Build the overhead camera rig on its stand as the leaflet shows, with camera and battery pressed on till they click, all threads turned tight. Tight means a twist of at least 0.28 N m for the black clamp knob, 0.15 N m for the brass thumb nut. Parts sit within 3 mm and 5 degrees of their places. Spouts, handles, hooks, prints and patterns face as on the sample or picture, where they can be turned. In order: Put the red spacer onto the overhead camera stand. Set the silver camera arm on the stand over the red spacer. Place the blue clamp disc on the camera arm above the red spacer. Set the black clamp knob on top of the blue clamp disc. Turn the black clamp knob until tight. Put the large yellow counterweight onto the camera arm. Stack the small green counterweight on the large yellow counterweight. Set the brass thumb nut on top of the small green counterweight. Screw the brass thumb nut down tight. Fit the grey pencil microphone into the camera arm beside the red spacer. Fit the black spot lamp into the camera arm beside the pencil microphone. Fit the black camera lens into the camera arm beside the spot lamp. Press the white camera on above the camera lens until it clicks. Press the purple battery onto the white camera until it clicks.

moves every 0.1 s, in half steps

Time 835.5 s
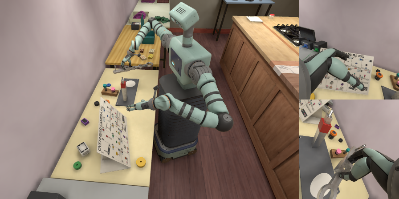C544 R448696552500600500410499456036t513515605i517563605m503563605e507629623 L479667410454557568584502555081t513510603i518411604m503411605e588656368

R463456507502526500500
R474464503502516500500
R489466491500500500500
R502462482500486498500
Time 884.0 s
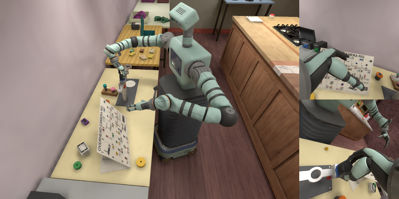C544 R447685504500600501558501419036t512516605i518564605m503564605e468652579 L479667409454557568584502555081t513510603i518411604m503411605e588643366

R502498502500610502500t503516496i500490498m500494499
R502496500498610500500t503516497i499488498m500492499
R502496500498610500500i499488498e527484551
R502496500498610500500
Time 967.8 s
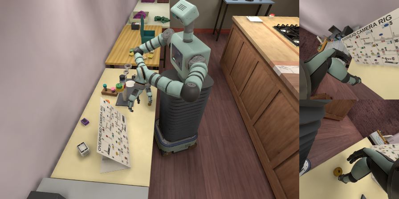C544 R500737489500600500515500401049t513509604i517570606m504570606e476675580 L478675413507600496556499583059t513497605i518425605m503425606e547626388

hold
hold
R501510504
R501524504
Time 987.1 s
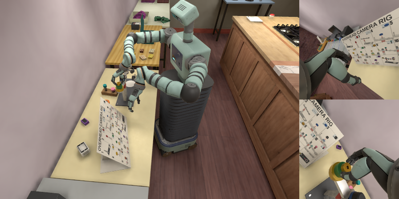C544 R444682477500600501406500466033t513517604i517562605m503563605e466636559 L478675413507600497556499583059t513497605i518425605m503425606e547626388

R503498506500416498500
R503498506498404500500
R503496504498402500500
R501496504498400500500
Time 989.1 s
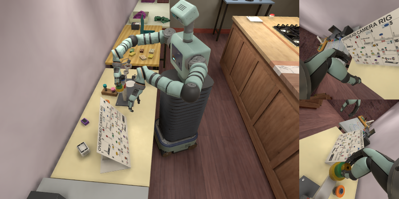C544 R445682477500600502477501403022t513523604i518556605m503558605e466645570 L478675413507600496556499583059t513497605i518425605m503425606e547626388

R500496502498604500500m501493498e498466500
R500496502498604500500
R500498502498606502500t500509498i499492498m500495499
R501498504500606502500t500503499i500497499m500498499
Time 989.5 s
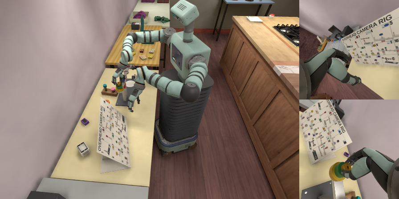C544 R444682477501600500414501448022t513523604i518556605m503558605e466638566 L478675413507600496556499583059t513497605i518425605m503425606e547625388

R499496504500598502500t500499500i500501500m499500500
R501496504500562502500i500501500m500501500
Rt500498500i500502500m500502500
R501496506500504502500t500498500i500502500m500503500
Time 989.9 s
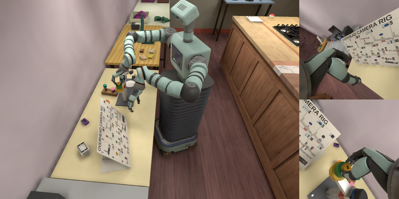C544 R444682477500600500401500483026t514521604i518559605m503560605e467632557 L478675413507600496556499583059t513497605i518425605m503425606e547625388

Rt500497500i500503500m500503500
Rm500502500
R502496502500492500500i500502500
R504498501500456500500t499498500i500502500
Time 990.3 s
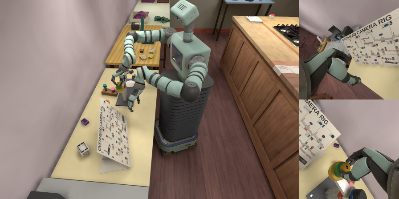C544 R444682477500600501403500476031t513518604i518561605m503562605e467632557 L478675413507600496556499583059t513497605i518425605m503425606e547625388

R504498501500416500500
R501496506500400500500
R501496508498396500500t500499501
R501496506498394500500
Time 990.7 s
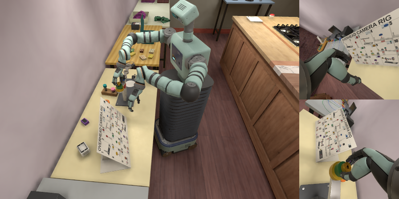C544 R445682478500600501445501417033t513517604i518562606m503562605e466640570 L478675414507600496556499583059t513497605i518425605m503425606e547625388

R501496504498396500500
R502496502498396498500
R502496502500396498500
R500498502500396500500
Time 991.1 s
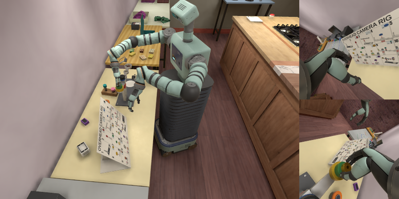C544 R444682478500600501520501402033t513516605i518563606m503562605e466647568 L478675413507600496556499583059t513497605i518425605m503425606e547625388

R500498502498396500500t500504500i499497500m500497500
R502496502498396500500t500506500i499494500m500495500
R503494504498404500500
R504496503500440502500t500506500i500494500m500495500
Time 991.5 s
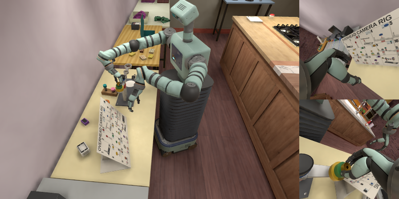C544 R444682478501600499580499440025t513521605i517558606m503558605e470644547 L478675413507600496556499583059t513497605i518425605m503425606e547625388

R504498503502486502500t500501500i500498500m500499500e510500472
R503496504502540502500t500508498i500496499m500499499
R503496504502584502500t500515496i500493498m500498499
R503498506500602502500t501519494i500490497m500495498
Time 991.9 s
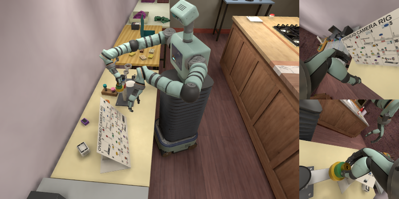C544 R444682478500600501552501415022t512523605i518557606m503558605e468648554 L478675413507600496556499583059t513497605i518425605m503425606e547626388

R503498504498604500500t502517495
R504496499498604500500i499488496m501492498e495504569
R502496500498604500500
R502496500498604500500
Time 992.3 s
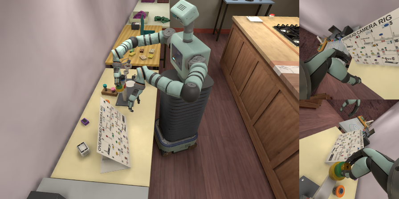C544 R444682478500600501476501403021t513523604i518557605m503558605e466648570 L478675413507600496556499583059t513497605i518425605m503425606e547626388

R502496502500604500500i499489497m500493498
R502496502500604500500
R500496502498604502500t502512497i500491498m500495498e500470454
R500496502500604502500t500504499i500497499m500498499
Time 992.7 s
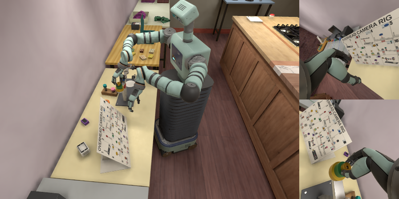C544 R444682477501600500414501448022t513523604i518557605m503557605e466641566 L478675413507600496556499583059t513497605i518425605m503425606e547626388

R500496502500598502500t499500500i500501500m501501500
R500496502500560502500t499499500m501501500
R501496504500520502500t500498500i500502500m500502500
R501496506500504502500t501498500i500502500m500502500
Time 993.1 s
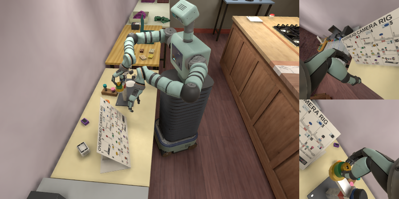C544 R444682477500600500402500483026t512520605i518559605m504560605e467636557 L478675413507600496556499583059t513497605i518425605m503425606e547625388

Rt501495500i500505500m500505500
Rm500503500
Ri500502500
R502496500500492500500
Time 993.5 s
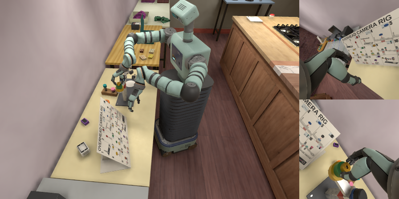C544 R444682477500600500402500482034t513516605i518563605m504563605e467636557 L478675413507600496556499583059t513497605i518425605m503425606e547625388

R502498502500456500500
R503498504500418498500
R503498506500400500500
R503496506498396500500
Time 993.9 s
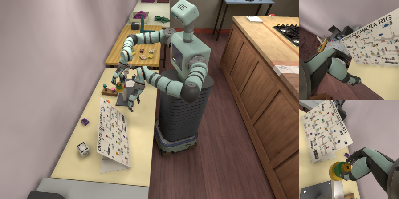C544 R445682477500600501430501429034t513516605i518563605m504563605e466642567 L478675413507600496556499583059t513497605i518425605m503425606e547625388

R503496506498396500500
R501498504498396500500
R500498502498396500500
R500496502500396498500
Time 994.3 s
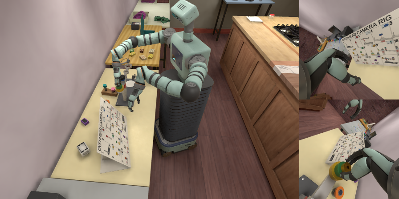C544 R444682478500600501501501400034t513516605i518563605m504563605e466648570 L478675413507600496556499583059t513497605i518425605m503425606e547625388

R500496502500396500500
R503496504498396500500t500504500i500497500m500497500
R503496504498396500500t500506500i500495500m500495500
R504496501500404500500t500506500i500495500m500495500
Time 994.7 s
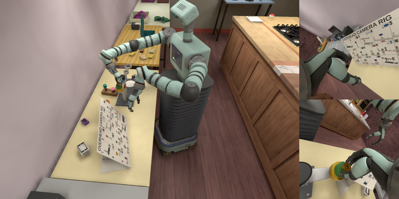C544 R444682478500600499572499430027t513520605i518559606m504560605e469647553 L478675413507600496556499583059t513497605i518425605m503425606e547625388

R504496501500440502500t500505500i500494500m500495500
R504496503500486502500t499500500i500494500m500495500
R503498504502540502500i500499500m500495500
R503498506502584502500t499503499i500498499m500499499
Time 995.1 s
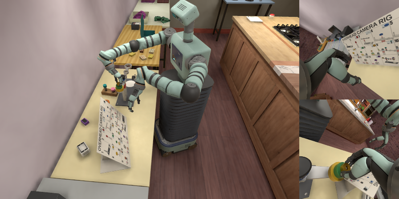C544 R444682478500600500568501427024t513519605i518556606m503556606e470646548 L478675413507600497556499583059t513497605i518425605m503425606e547625388

R503498506500602500500t501510498i499495499m500499499
R501498504498604500500t502516496i499490497m500496498
R500498502500604500500t502518495i499488496m500492497
R502498500500604500500t502516495i499487496
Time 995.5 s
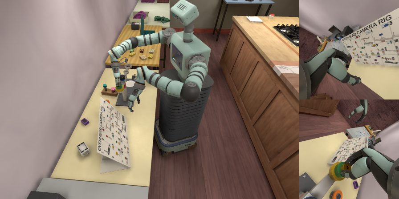C544 R445682478500600502496502400021t513523604i518556605m503557605e466648568 L478675413507600496556499583059t513497605i518425605m503425606e547625388

R500498500498606500500
R500498502498604500500
R501496504498604502500e497470478
R500496502500604502500t501512497i500491497m500495498
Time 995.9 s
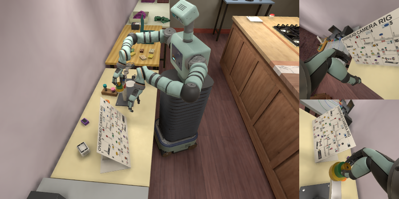C544 R444682477501600501426501433021t514523604i518556605m503557605e466640569 L478675413507600496556499583059t513497605i518425605m503425606e547626388

R500498502500604500500t500504499i500497499m500498499
R501496504500596502500t500499500i500501500m500501500
R501496504501560504500t500499500m500501500
R503496504500522502500t499498500i500501500m500502500
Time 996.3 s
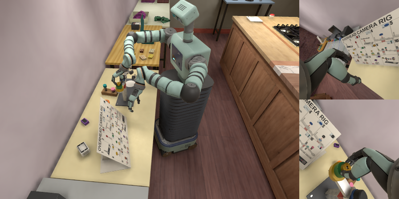C544 R444682477500600500402500483025t514520604i518557606m503558605e467633557 L478675413507600496556499583059t513497605i518425605m503425606e547626388

Rt500498500i500502500m500503500
Rt500496500i500505500m500505500
Rt499496500i499506500m500503500
Ri499504500
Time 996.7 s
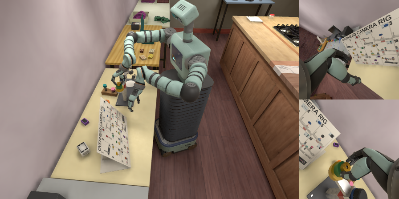C544 R444682477500600500401500483033t513517604i518563606m503563605e467633556 L478675413507600496556499583059t513497605i518425605m503425606e547626388

R502496502500492500500i500501500
R502498502500480500500m501500500
R502498502500456500500
R503498504500426500500
